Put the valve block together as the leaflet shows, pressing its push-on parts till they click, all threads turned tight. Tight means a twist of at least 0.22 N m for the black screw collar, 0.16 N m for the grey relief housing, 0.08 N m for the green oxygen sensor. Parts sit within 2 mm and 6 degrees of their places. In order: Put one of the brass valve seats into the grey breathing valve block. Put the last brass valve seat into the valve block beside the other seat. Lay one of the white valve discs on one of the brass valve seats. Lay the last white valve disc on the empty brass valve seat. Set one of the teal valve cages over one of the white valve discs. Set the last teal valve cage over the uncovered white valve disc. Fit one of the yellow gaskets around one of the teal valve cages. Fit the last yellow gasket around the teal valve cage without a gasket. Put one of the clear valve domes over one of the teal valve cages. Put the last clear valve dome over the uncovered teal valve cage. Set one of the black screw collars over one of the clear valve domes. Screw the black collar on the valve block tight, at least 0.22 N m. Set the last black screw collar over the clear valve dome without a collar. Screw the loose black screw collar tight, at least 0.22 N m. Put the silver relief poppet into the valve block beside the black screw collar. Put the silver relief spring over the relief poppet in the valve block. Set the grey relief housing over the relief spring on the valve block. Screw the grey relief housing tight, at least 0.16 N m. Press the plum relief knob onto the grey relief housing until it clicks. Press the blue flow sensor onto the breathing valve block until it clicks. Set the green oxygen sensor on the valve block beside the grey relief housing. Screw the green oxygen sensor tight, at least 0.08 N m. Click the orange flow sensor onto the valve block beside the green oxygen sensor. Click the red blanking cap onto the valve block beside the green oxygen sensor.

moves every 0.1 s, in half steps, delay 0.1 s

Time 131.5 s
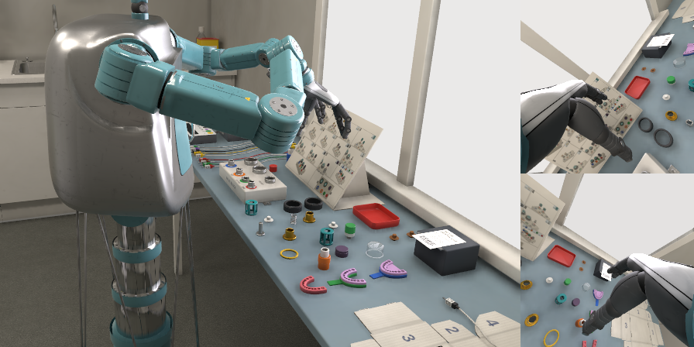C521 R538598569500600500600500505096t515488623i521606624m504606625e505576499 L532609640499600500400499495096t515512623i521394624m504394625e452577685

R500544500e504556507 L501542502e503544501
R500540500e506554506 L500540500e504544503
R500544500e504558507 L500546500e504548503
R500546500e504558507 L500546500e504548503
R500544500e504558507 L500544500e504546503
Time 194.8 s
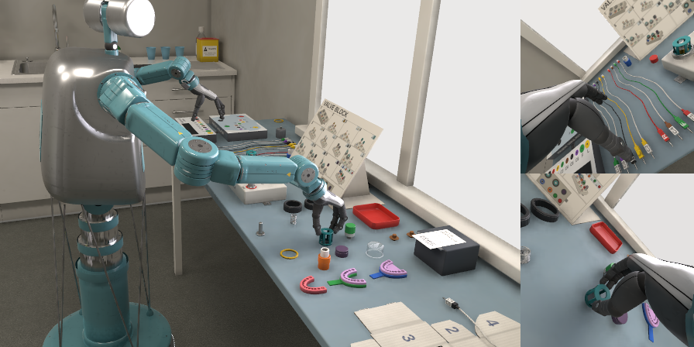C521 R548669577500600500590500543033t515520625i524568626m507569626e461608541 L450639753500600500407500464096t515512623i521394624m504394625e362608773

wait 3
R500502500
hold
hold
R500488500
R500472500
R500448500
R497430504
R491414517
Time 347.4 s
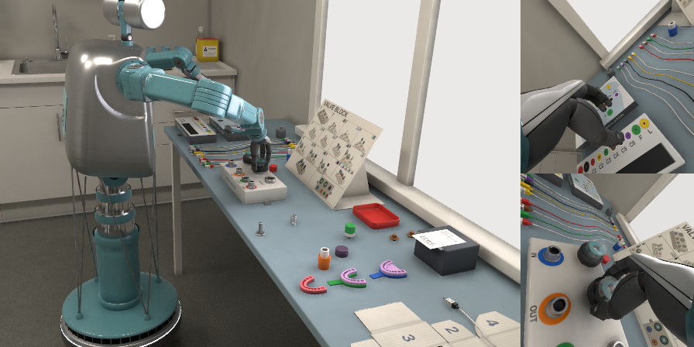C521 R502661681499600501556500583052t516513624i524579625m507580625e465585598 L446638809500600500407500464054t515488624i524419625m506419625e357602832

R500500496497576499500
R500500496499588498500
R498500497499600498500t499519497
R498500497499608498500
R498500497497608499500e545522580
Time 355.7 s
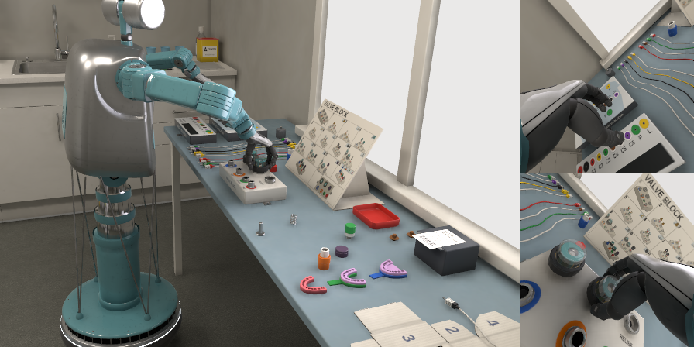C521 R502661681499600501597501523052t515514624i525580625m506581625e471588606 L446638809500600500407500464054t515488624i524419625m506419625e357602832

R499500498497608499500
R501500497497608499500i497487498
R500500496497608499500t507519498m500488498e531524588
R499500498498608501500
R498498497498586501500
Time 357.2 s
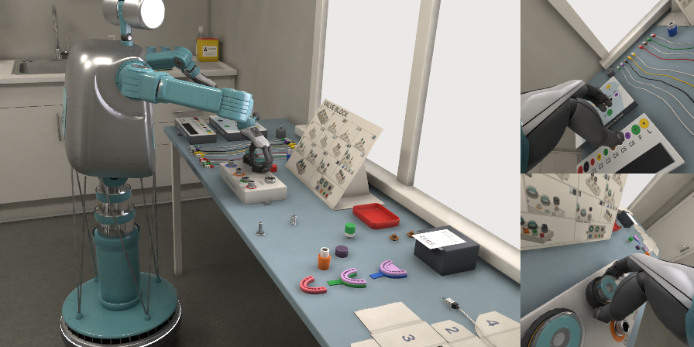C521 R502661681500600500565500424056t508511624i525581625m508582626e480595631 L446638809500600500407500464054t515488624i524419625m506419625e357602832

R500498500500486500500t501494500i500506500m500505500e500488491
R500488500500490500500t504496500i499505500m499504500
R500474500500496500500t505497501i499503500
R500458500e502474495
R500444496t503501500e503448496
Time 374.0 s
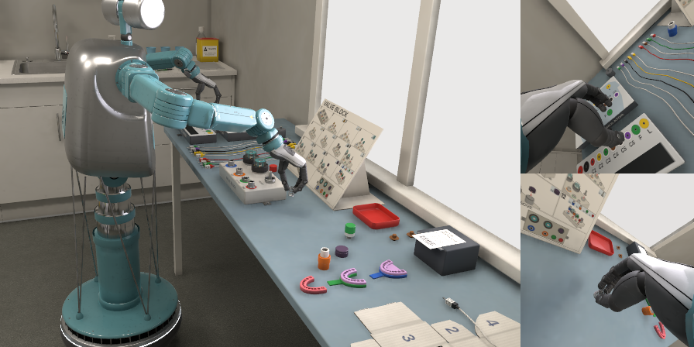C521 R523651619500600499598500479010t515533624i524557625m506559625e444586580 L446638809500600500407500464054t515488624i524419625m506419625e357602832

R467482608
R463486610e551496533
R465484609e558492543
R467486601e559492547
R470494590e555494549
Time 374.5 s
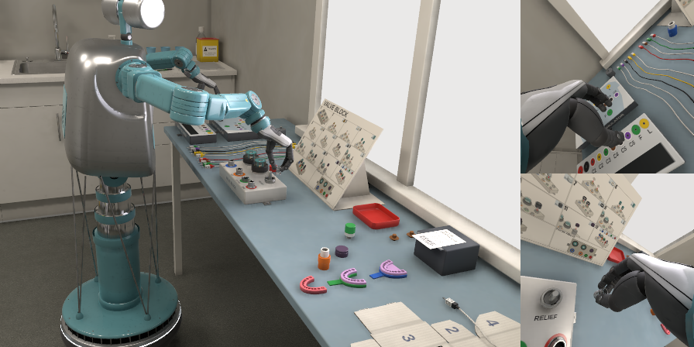C521 R514646647500600499598500479010t515533624i524557625m506559625e457585590 L446638809500600500407500464054t515488624i524419625m506419625e357602832

R479506565e540500539
R487518537
R495516516
hold
R500500500
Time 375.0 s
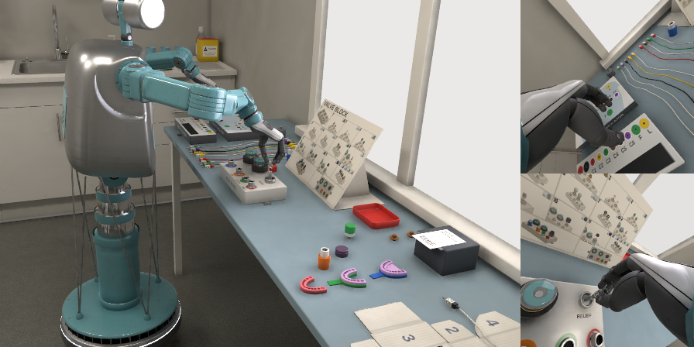C521 R511648659500600499598500479010t515533624i524557625m506559625e463585596 L446638809500600500407500464054t515488624i524419625m506419625e357602832

hold
hold
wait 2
R500504500502500499500
R498508501
R498514501
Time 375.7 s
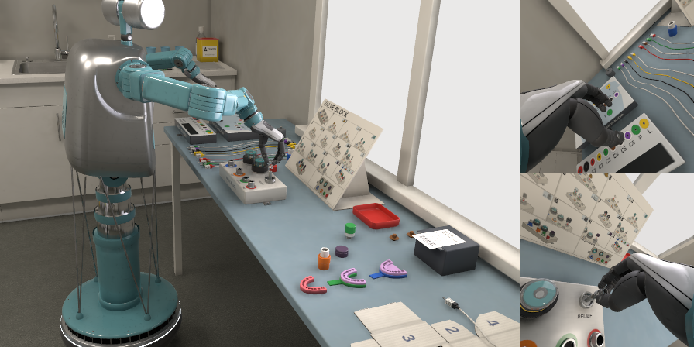C521 R510648659500600500598500479010t515533624i524557625m506559625e463586595 L446638809500600500407500464054t515488624i524419625m506419625e357602832

R500518500
R500522500
R500524500
R500522500
R500522500
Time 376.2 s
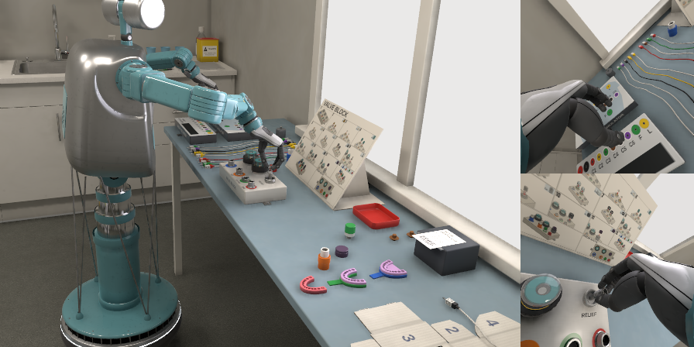C521 R510653659500600500598500479010t515533624i524557625m506559625e463588596 L446638809500600500407500464054t515488624i524419625m506419625e357602832

R500522500
R500522500
R499518498t502507498m500495498
R499512498
R500506500
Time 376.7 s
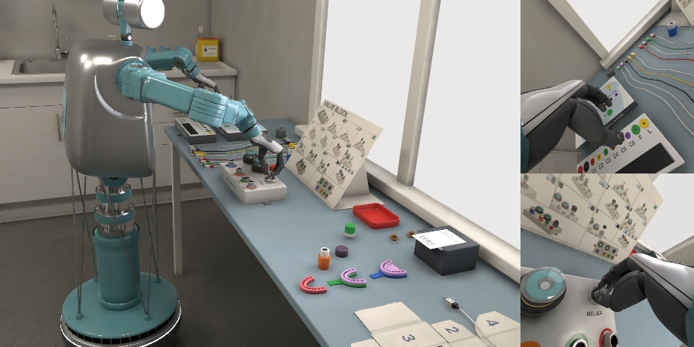C521 R510659659500600500598500479010t516533624i524557625m507558625e464590597 L446638809500600500407500464054t515488624i524419625m506419625e357602832

hold
hold
hold
R500498500t500503499i500498499m500498499
Rt499500500i500499500m500499500
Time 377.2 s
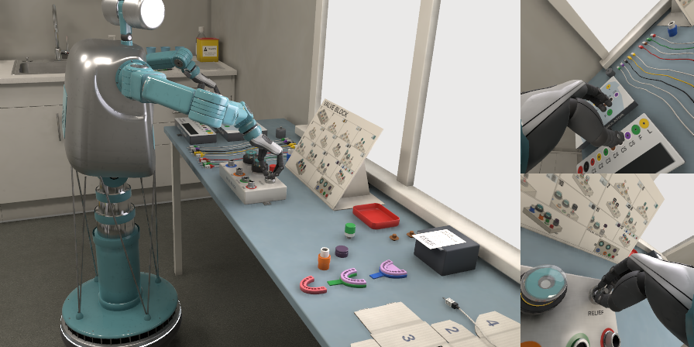C521 R510659659500600500598500479010t516533624i524557625m507558625e464590597 L446638809500600500407500464054t515488624i524419625m506419625e357602832

R500496500t500499500i500501500m500501500
R500494500t500499500i500502500m500502500
R501486502t500498500i500503500m500503500
R502478503500496500500t500497500i500503500m500503500
R503474510500482500500t500492500i500511500m500510500
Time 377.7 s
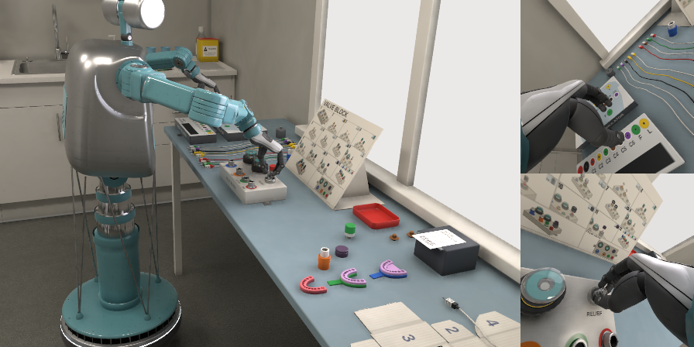C521 R510656659500600500598500480016t516530625i524560626m507561625e464589596 L446638809500600500407500464054t515488624i524419625m506419625e357602832

R504472516500470500500t500488500i500515500m500514500
R507470521500464500500t499484500i500518500m500517500
R507470524500464500500t499485500i500516500m500515500
R506472522500464500500t499491500
R506474522500462500500e495486496
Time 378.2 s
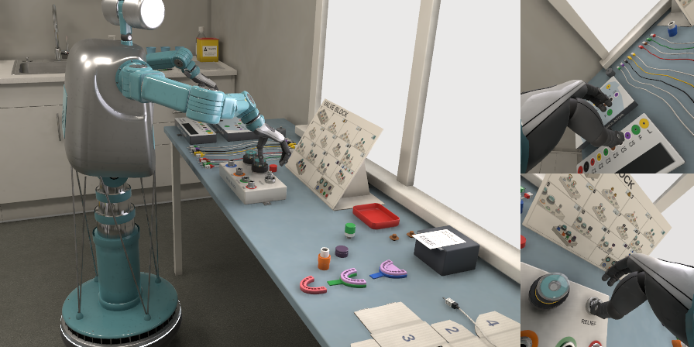C521 R512649665500600500600500510056t515511625i524582626m507582625e461586594 L446638809500600500407500464054t515488624i524419625m506419625e357602832

R508474523502462499500e495486496
R508474523502464499500e498486497
R507474524500464500500
R507472526500462500500
R507472526500462500500
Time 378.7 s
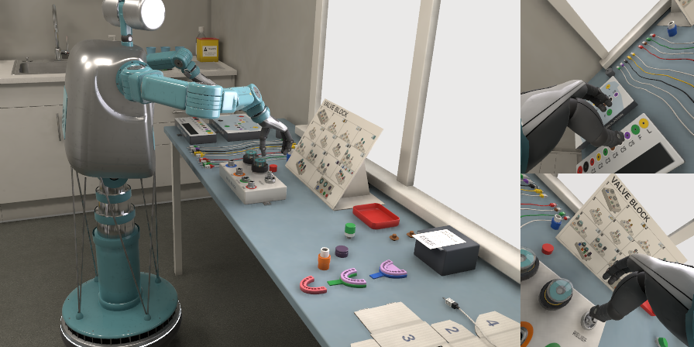C521 R514642671500600500590500543058t515510625i524583626m507583625e461583594 L446638809500600500407500464054t515488624i524419625m506419625e358602832

R506474522500464500500
R507474524500466500500
R507478521500468500500
R504488511500480500500
hold
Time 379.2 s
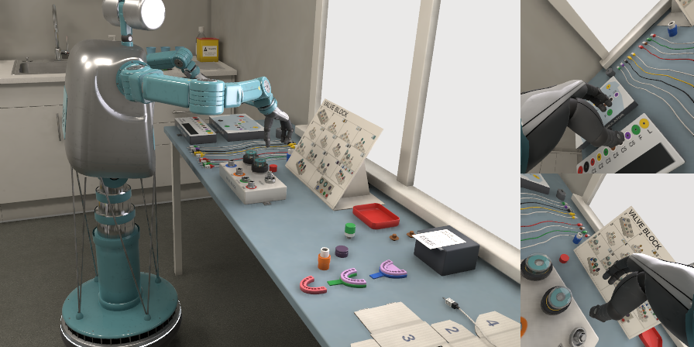C521 R515636676500600500575500566058t515510625i524583626m507583625e463581596 L446638809500600500407500464054t515488624i524419625m506419625e358602832

R500498500
hold
R500500500
B502502505
B506509518
B512518536
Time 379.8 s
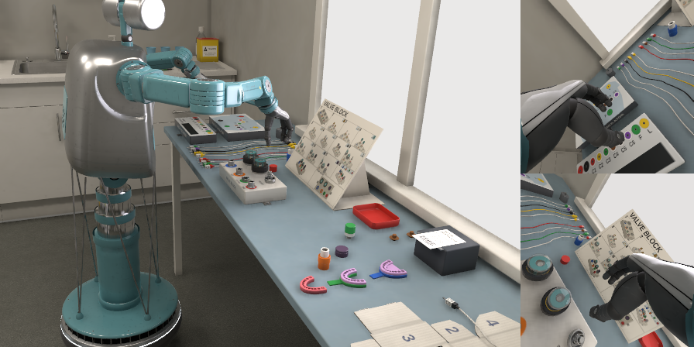C521 R516636678500600501574499567058t515510625i524583626m507583625e466581599 L445638810500600500407500463054t515488624i524419625m506419625e355602834

B516525551
B518529559
B518529557
B515524548
B510516532
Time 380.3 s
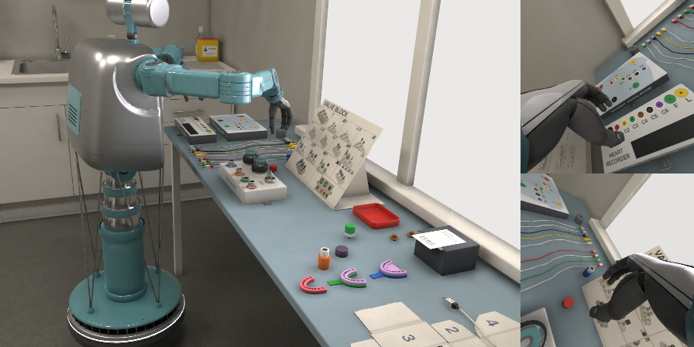C521 R519636724500600500560500580058t515510625i524583626m507583625e485581637 L423638840500600500416500446054t515488624i524419625m506419625e330602845

B505507515
B505504512
B511509526
B519518544
B524524555
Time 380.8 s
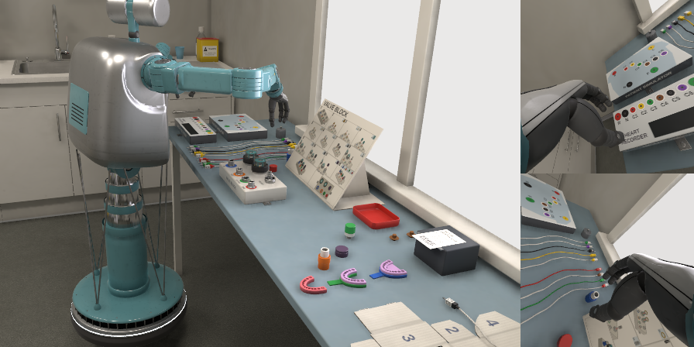C521 R518636744500600501552499585058t515510625i524583626m507583625e494581657 L412638850500600500422500438054t515488624i524419625m506419625e319602848

B525525558
B523522553
B517516540
B509508521
hold
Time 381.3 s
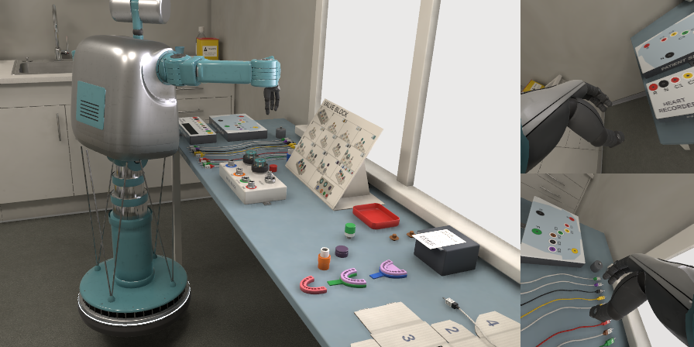C521 R512636788500600500536500593058t515510625i524583626m507583625e504581693 L389639873500600499434500425054t515488624i524419625m506419625e300602852

hold
hold
hold
hold
hold
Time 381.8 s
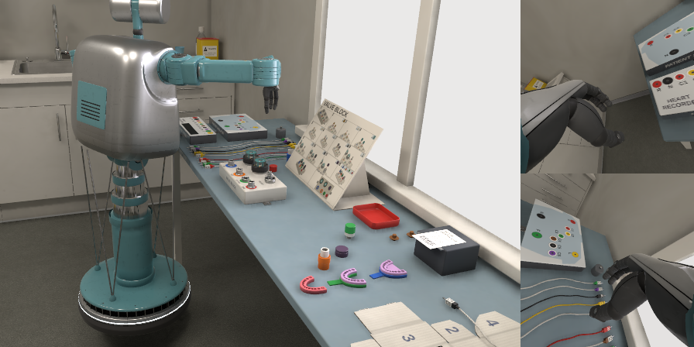C521 R512636788500600500536500593058t515510625i524583626m507583625e504581692 L389638873500600500434500425054t515488624i524419625m506419625e300602852

hold
hold
R506508519
R515516540
R523526561
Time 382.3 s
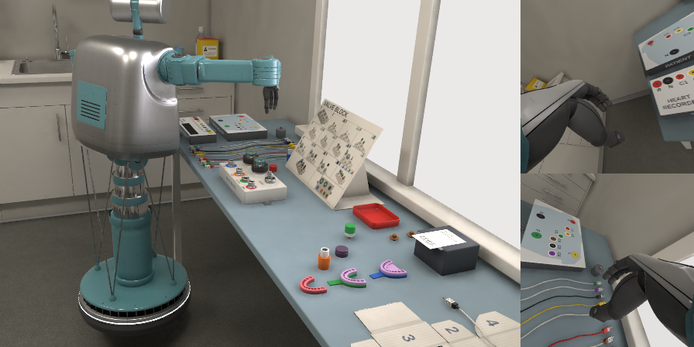C521 R513637790500600500535500593058t515510625i524583626m507583625e505582696 L389638872500600500434500425054t515488624i524419625m506419625e300602852

R528532574
R531536584
R534538589
R535540591e495514601
R534540589
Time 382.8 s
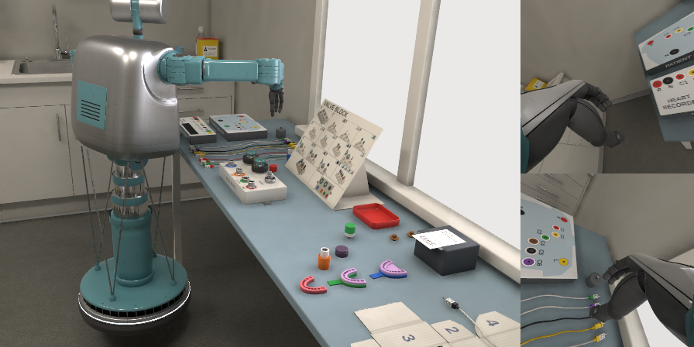C521 R521646811499600500535500594058t515510625i524583626m507583625e506585719 L389638873500600500434500425054t515488624i524419625m506419625e300602852

R530536582
R525538569
R518534545
R511530524
R505518509
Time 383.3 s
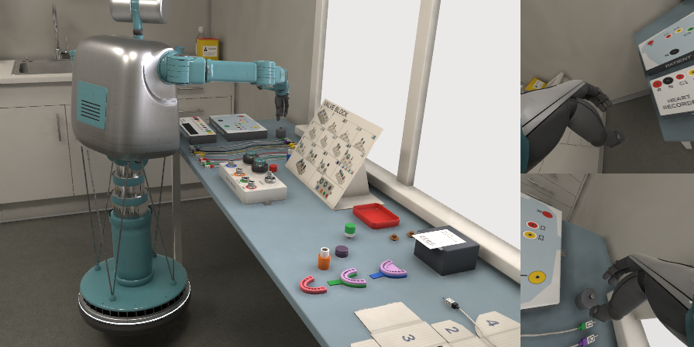C521 R527655828500600500535500594058t515510625i524583626m507583625e501592737 L389638873500600500434500425054t515488624i524419625m506419625e300602852

R502508503500500500500
hold
hold
hold
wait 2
R501522497
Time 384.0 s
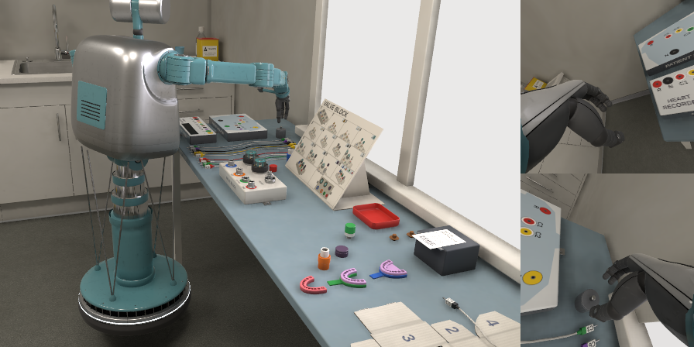C521 R528657828500600500535500594058t515510625i524583626m507583625e501592738 L389638873500600500434500425054t515488624i524419625m506419625e300602852

R500546496
R500558496499500498500
R499554498
R500542500
R500528500
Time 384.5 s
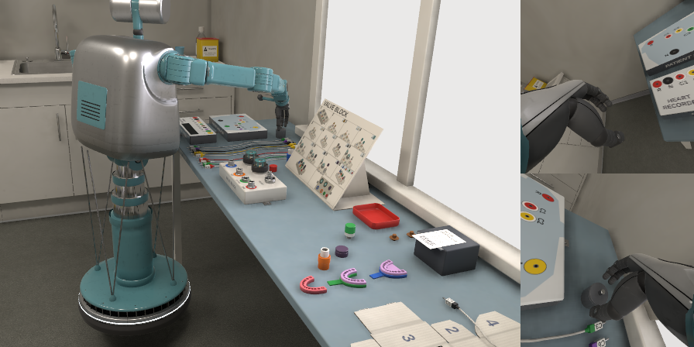C521 R528668827500600500535500594058t515510625i524583626m507583625e499599739 L389638873500600500434500425054t515488624i524419625m506419625e300602852

R500514500
R500506500
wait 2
Rt500504500i500497500m500497500
Rt500506500i500495500m500495500
Rm500495500
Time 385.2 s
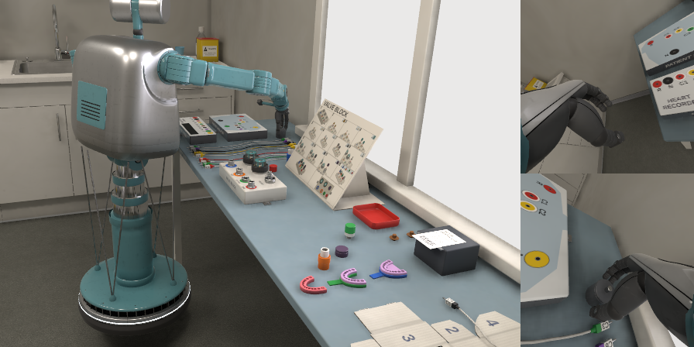C521 R528671828500600500535500594056t515512625i524582626m507582625e499600740 L389638873500600500434500425054t515488624i524419625m506419625e300602852

Rt500505500i500495500m500495500
Rt500504500i500495500m500495500
Rt500504500i500494500m500495500
Rt500504500i500494500m500495500
Rt500499500i499494500m500495500
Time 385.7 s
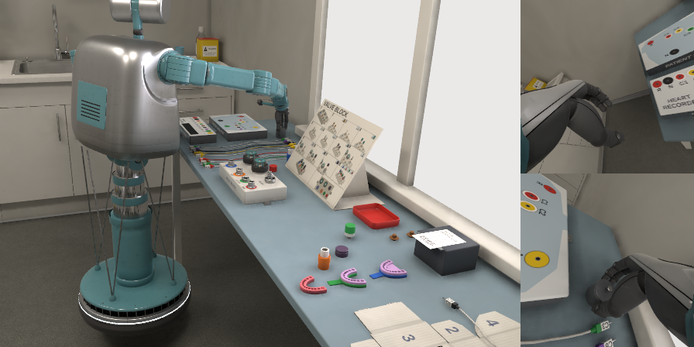C521 R528671828500600500535500594042t515518625i524574626m507574626e499600740 L389638873500600500434500425054t515488624i524419625m506419625e300602852

Rt501508499i499496499m500497499
Rt502518496i499493498m499494497
Rt502527493i499491497m499491496
Rt502525494i499490498
Ri498487498m500489497
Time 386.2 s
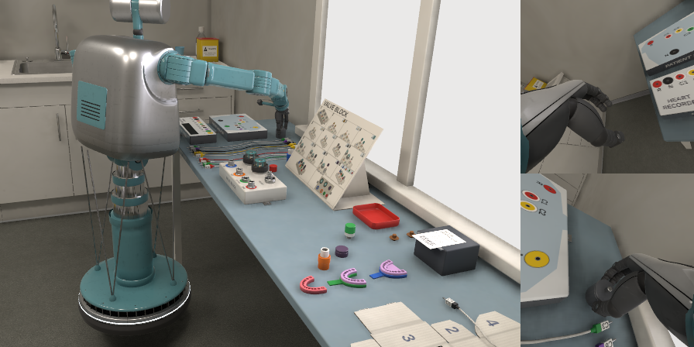C521 R528671828500600500535500594038t515520624i524573625m506573625e499600740 L389638873500600500434500425054t515488624i524419625m506419625e300602852

Rm500488497
hold
hold
R500488500e503486501
R500472500
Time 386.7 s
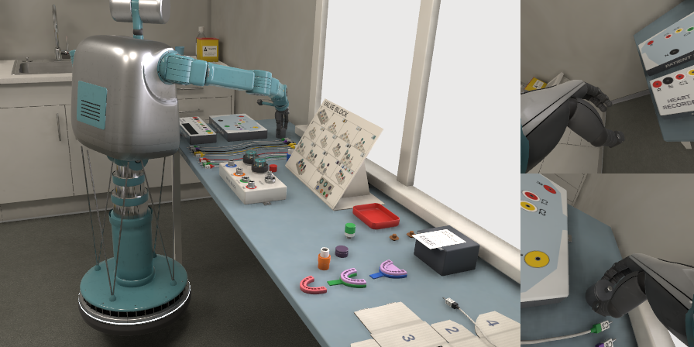C521 R528671828500600500535500594038t515520624i524573626m506572625e499599740 L389638873500600500434500425054t515488624i524419625m506419625e300602852

R500452500
R496438497
R481420490
R462412478
R439424461t501524494e521446443
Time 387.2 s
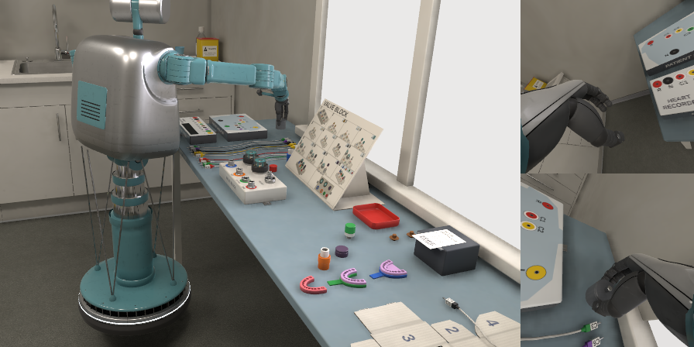C521 R525656826501600500535500594038t515520624i524573626m506572625e503589733 L389638873500600500434500425054t515488624i524419625m506419625e300602852

R423442449e517454436
R410460442e513468433
R407466440e509480442
R405470441e506482449
R408470442e503484452
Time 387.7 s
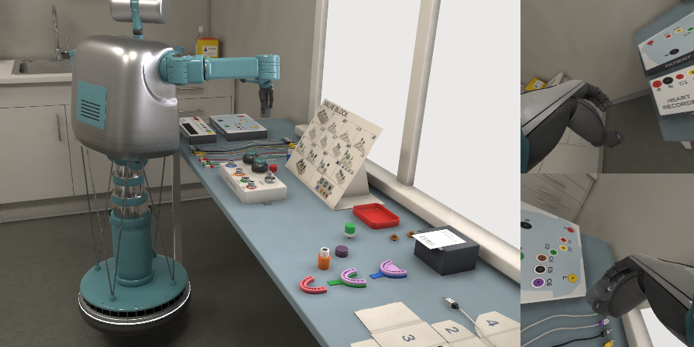C521 R504642813501600500536499593038t515520624i524573626m506572625e506581717 L389638873500600500434500425054t515488624i524419625m506419625e300602852

R411472444e501486465
R422476450e500488475
R437482462
R458486473
R478494485
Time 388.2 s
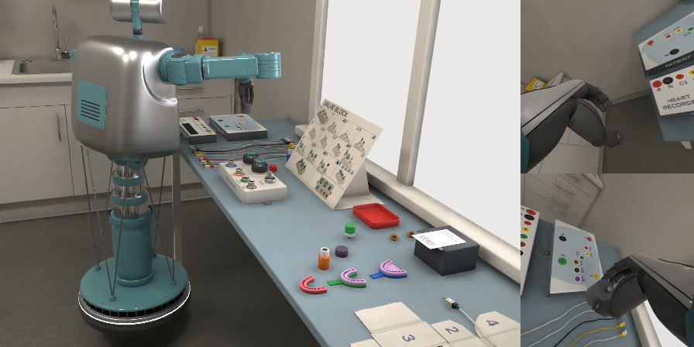C521 R484636800501600500536499593038t515520624i524573626m506572625e506578711 L389638873500600500434500425054t515488624i524419625m506419625e300602852

R493498495
hold
hold
B498497497
B491488488
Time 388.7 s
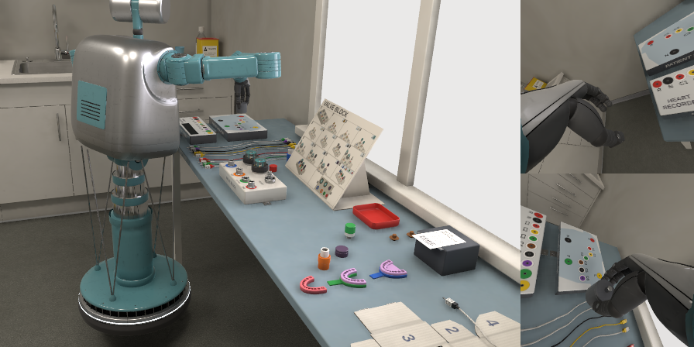C521 R483636799501600500536500593038t515520624i524573626m506572625e506578710 L389639872500600500434500425054t515488624i524419625m506419625e300602852

B483476475
B474465463
B469457456
Rt500524494 B466454453
B467456454
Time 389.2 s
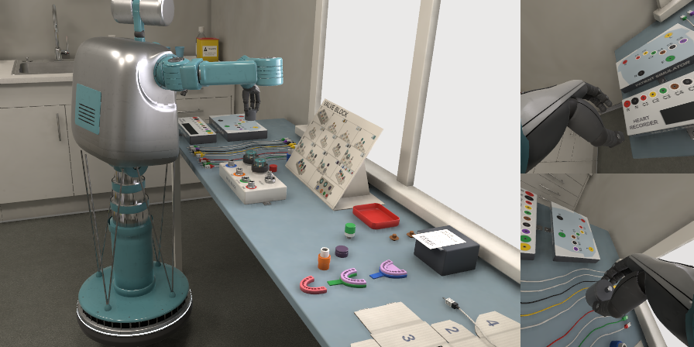C521 R495636759500600500548500588038t514520624i524573626m506572625e506578668 L412638845500600500424500434054t515488624i524419625m506419625e321602838

R498500501 B471461459
B478470468
B486481480
B494492491
B496491491
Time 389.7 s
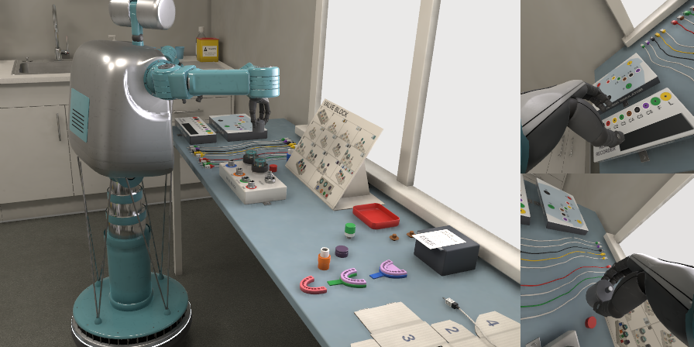C521 R500636729500600500557500582038t513520624i524573626m506573625e501578637 L427638823500600500418500443054t515488624i524419625m506419625e336602825

B493480481
Rt503523494 B486465467
B481454457
B478448452
B478448451
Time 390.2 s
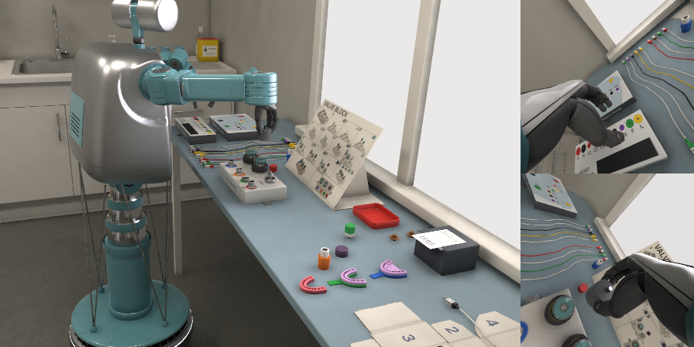C521 R508636693500600500567500574038t514520624i524573626m506573625e497578602 L447638796500600500411500454054t515488624i524419625m506419625e356602809

B480453455
B484462463
B489474475
B495488489
hold
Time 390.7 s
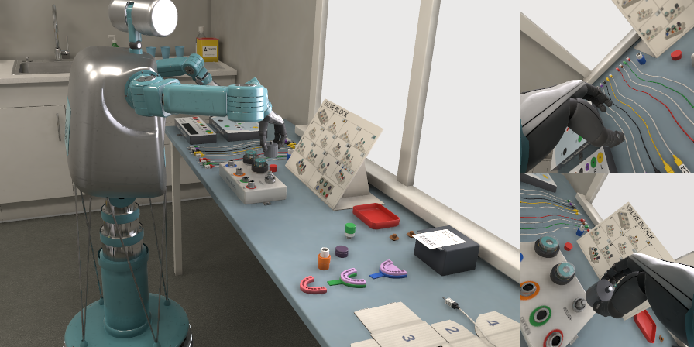C521 R510636658500600500575500566038t514520624i524573626m506573625e489578569 L462638767500600500407500464054t515488624i524419625m506419625e374602791

hold
hold
hold
hold
hold
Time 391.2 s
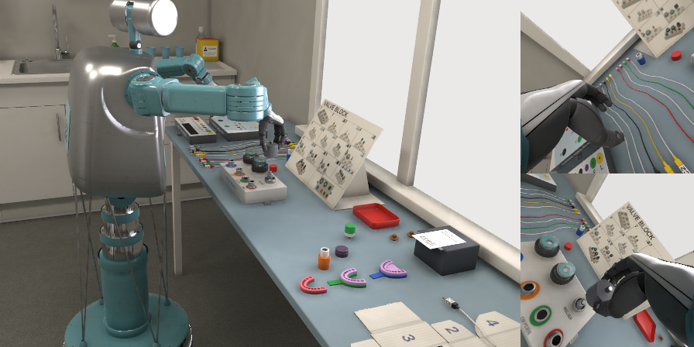C521 R510636660500600500575500566038t514520624i524573626m506573625e489578570 L461638769500600500407500464054t515488624i524419625m506419625e373602792

R502524499
R503546496
R503552496
R501542497501494502500t504523494
R500526500501466502500e493500488
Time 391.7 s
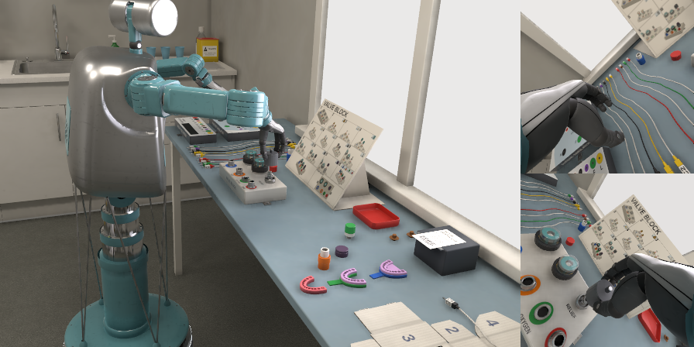C521 R510645659500600500574500567038t514520624i524573626m506573625e489583570 L462638768500600500407500464054t515488624i524419625m506419625e373602792

R499512498500436500500e489482481
R501500497500422500500
R500498500500422500500
R503498501502426499500
R501500502502426499500t501523494i499487496
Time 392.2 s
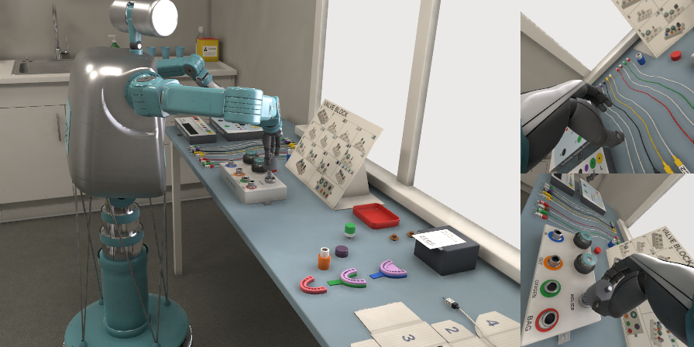C521 R510646659500600499521501598038t516520624i524573626m506572625e488580568 L461638768500600500407500464054t515488624i524419625m506419625e374602792

R500500500500422500500e515512526
R498498501500418500500
R498498501500408500500
R498500501500398500500
R499500503500392500500e531516588
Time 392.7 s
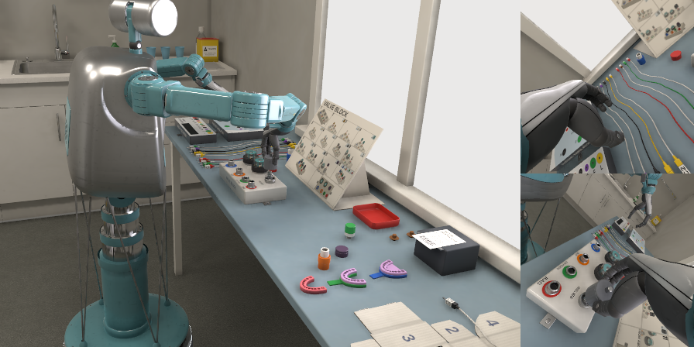C521 R510646659500600500446501584038t515520624i525572625m506572625e493586579 L461638768500600500407500464054t515488624i524419625m506419625e374602792

R499500503500390500500
R500500500500390500500e522502605
R499502498500390500500
R500500500499388498500
R500500500498388497500e502492590
